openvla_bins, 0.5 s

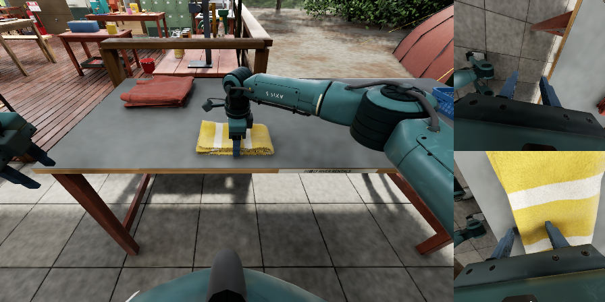R 29 -20 601, 0 71 71, 0 -71 71, 63. L -398 46 394, 1 61 79, 0 -79 61, 44. Base. Head 0 42. Camera 1192, 0 -74 -67

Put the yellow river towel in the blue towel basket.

128 132 125 128 128 128 147 128 128 128 128 128 128 102 128 128 128 128 128
